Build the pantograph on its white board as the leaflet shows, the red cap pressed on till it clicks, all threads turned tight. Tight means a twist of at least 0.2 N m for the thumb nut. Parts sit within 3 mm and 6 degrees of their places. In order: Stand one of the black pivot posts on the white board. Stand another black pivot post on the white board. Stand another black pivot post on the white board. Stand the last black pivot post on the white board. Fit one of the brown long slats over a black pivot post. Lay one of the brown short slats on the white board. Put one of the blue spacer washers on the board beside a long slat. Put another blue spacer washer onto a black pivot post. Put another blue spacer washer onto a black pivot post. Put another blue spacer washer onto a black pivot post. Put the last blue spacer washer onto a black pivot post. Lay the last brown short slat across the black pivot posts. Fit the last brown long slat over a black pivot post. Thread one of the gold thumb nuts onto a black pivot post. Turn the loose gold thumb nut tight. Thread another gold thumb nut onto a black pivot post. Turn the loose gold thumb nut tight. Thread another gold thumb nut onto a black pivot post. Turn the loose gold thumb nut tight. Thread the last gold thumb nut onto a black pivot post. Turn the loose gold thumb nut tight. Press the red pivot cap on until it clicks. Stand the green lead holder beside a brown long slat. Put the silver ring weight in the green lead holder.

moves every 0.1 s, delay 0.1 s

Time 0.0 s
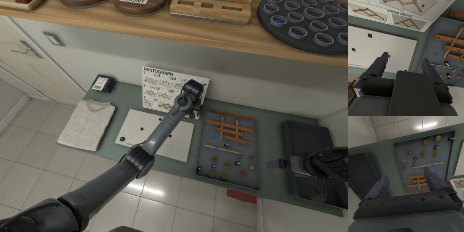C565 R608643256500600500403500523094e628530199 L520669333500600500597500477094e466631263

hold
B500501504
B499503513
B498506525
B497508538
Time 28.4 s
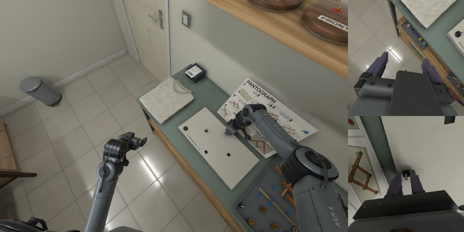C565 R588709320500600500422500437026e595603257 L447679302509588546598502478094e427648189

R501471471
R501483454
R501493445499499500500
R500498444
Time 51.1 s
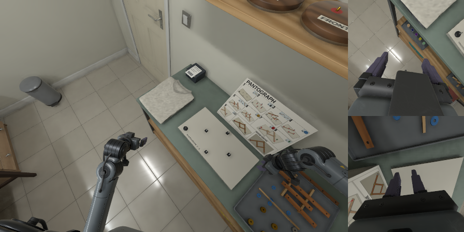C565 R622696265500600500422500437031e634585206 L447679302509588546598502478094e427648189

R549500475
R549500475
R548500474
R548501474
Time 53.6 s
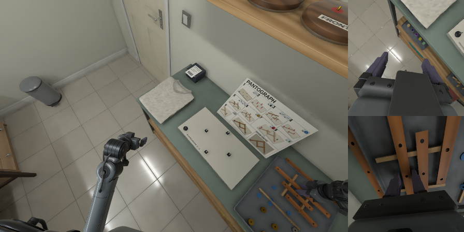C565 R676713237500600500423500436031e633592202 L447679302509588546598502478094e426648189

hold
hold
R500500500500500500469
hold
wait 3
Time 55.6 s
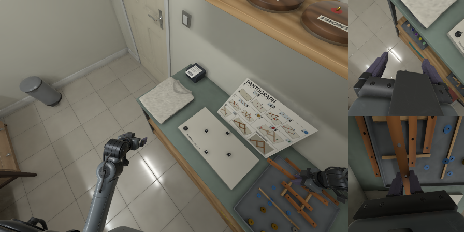C565 R656696252501600500434501425022e636581196 L447679302509588546598502478094e426648189

R456501532500493500500
R455501532500493500500e496505525
R455500532500493500500
R456499531500493500500
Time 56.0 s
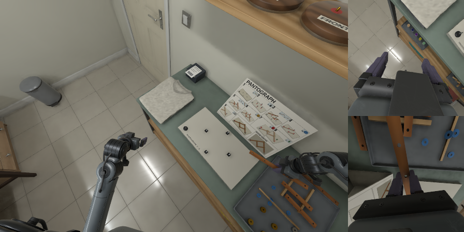C565 R637696265500600500443500418022e634584205 L447679302509588546598502478094e426648189

R456500530500493501500
R456500531500493501500
R457500532500493500500
R456500532500493500500e484507537
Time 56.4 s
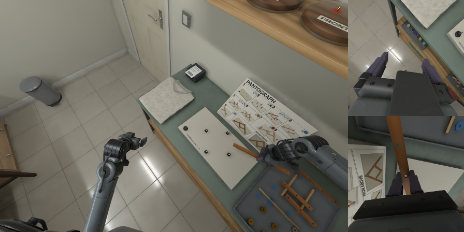C565 R617696279500600500452500412022e631588218 L447679302509588546598502478094e426648189

R456500531500493500500
R456500531500493500500
R456500531500493500500
R456500532500493500500
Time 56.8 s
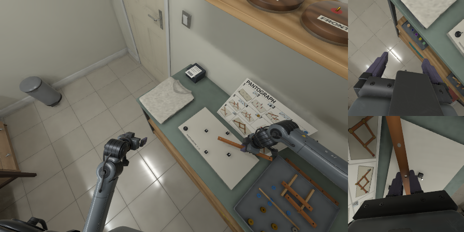C565 R597696293500600500462500408022e623591234 L447679302509588546598502478094e426648189

R456500532500493500500
R456500531500493500500
R456500531500493500500e465502534
R456500531501493500500e462499534
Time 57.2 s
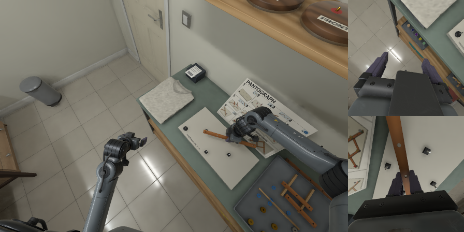C565 R578696307500600500472500404022e609594249 L447679302509588546598502478094e426648189

R459500530501493499500e460501530
R463502527500493500500
R470505521500494500500
R478507515501495500500
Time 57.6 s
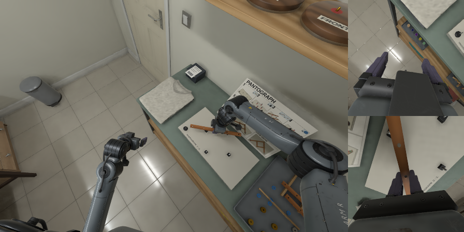C565 R560696320500600500483500402022e592595263 L447679302508588546598502478094e426648189

R487507509501496500500
R494507504
R499504501500499500500
hold
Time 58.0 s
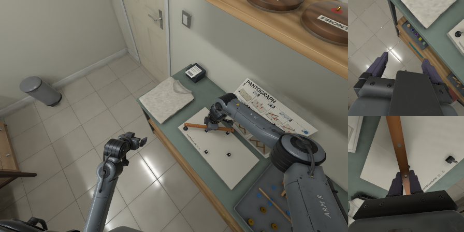C565 R553699324500600500488500401022e583597266 L447679302509588546598502478094e426648189

hold
hold
hold
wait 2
R499509499
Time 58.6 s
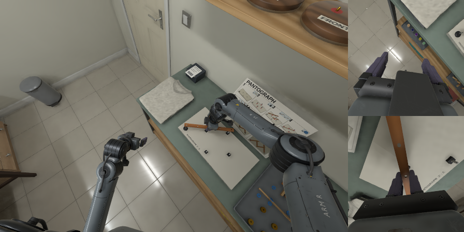C565 R553700324500600500489500401022e583597266 L447679302509588546598502478094e426648189

R498516498
R497515498
R499510500
R501506501
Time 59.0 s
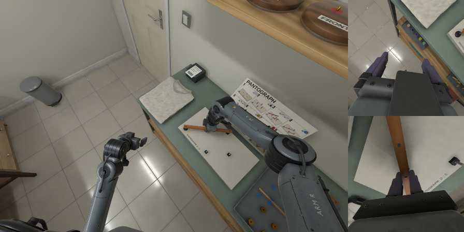C565 R552705324500600500489500401022e581600266 L447679302509588546598502478094e426648189

R500505500
R500508499
R500511500
R500509500
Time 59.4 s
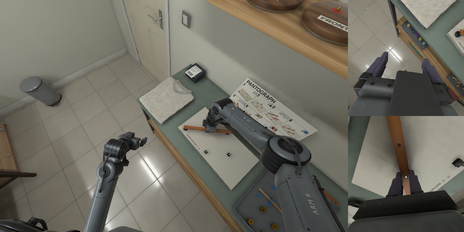C565 R552709324500600500489500401022e579601266 L447679302509588546598502478094e426648189

R500506500
R500503500
hold
hold
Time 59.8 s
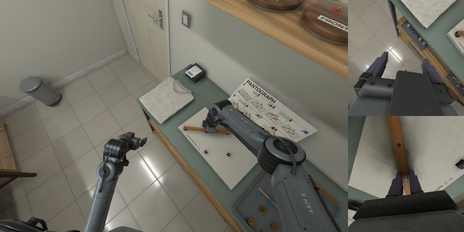C565 R552711324500600500489500401022e577603266 L447679302509588546598502478094e426648189

R500500500500500500510
R500500500500500500509
hold
hold
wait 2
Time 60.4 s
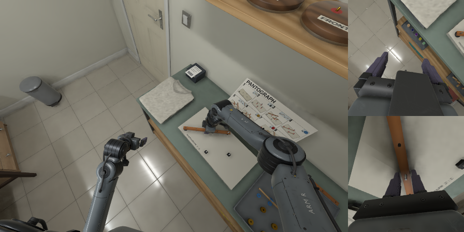C565 R552711324500600500489500401031e577603266 L447679302509588546598502478094e426648189

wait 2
R500490500
R501479499500501500500
R506469497500503500500
R513466490499506500500
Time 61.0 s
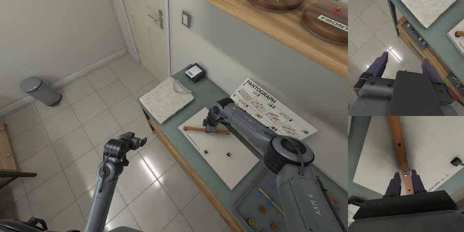C565 R553705323500600501488501401031e580601266 L447679302509588546598502478094e427648189

R525474480499507500500
R536486471500507500500
R541494466500507500500e546492471
R541498465499507500500
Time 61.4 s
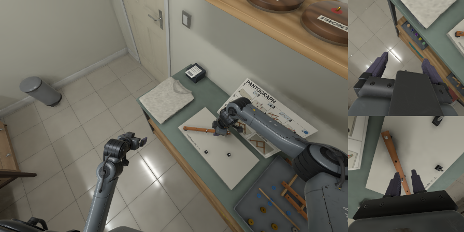C565 R565695314500600501477501403031e597595259 L447679302509588546598502478094e427648189

R541500466499507501500
R541501466500507501500
R542501466500507500500
R541500466500507500500
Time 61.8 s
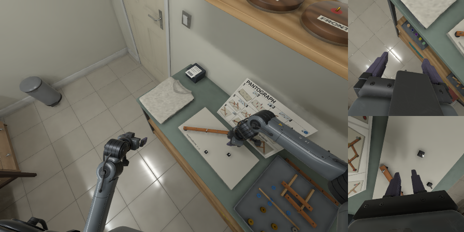C565 R585694297500600500467500406031e616592242 L448678301509588546597502478094e427647188

R541500467500507500500
R541500466500507500500
R541500466499507500500e520489463
R542500466499507500500e517488465
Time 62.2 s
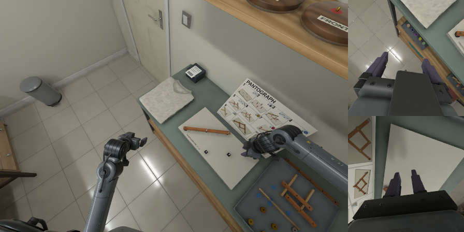C565 R602695284500600500457500410031e626590227 L447679302509588546598502478094e427648189

R541500467500507500500e515488463
R541501466500507500500
R541500466500507500500
R541500467500506500500
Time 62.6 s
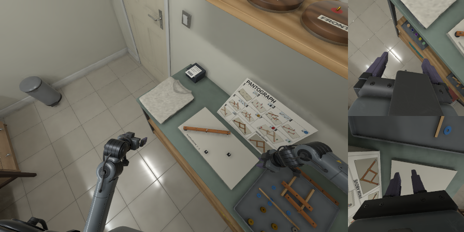C565 R620695269500600500447500415031e633585211 L447679302509588546598502478094e427648189

R542500466500507500500
R541500466500507500500
R541500466500507500500
R541500467500507500500
